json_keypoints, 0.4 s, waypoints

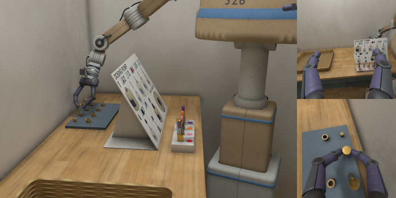R 192 -677 921, 65 5 -76, 7 -100 0, 16, tips 0 -16 146, 0 16 146. L 311 129 1329, 29 -95 -15, -96 -29 -3, 126, tips 0 75 146, 0 -74 147. Base. Camera 1201 169 1354, -85 -43 -30, -45 89 -1
{"right": {"points": [113.2, -682.2, 1011.8, 190.5, -658.9, 921.2, 192.9, -694.5, 921.1], "thumb": [0.0, -16.5, 145.9], "index": [0.0, 15.9, 146.4]}, "left": {"points": [276.1, 243.0, 1347.1, 240.7, 108.6, 1326.8, 380.6, 150.4, 1331.7], "thumb": [0.0, 74.6, 146.0], "index": [0.0, -74.1, 146.5]}, "base": [0.0, 0.0, 0.000]}

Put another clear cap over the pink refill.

{"right": {"points": [117.6, -678.8, 1044.2, 195.9, -662.4, 954.2, 197.5, -682.3, 954.2], "thumb": [0.0, -1.2, 139.7], "index": [0.0, -5.8, 136.8]}, "left": {"points": [276.0, 242.9, 1347.0, 240.7, 108.4, 1326.7, 380.6, 150.3, 1331.8]}, "base": [0.1, 0.0, 0.000]}
